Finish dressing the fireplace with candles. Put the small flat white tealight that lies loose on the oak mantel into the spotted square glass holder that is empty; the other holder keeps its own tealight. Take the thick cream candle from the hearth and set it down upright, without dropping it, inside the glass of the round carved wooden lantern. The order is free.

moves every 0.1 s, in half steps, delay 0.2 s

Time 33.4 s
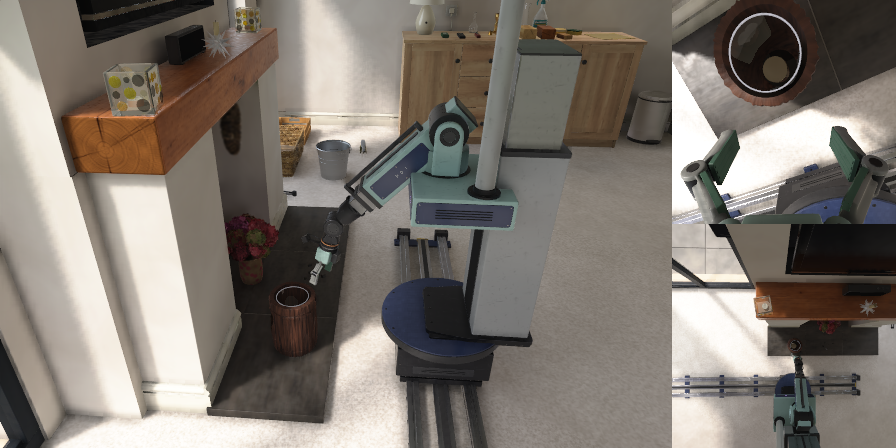C530 R485762614477597503547508588096e516689610

done
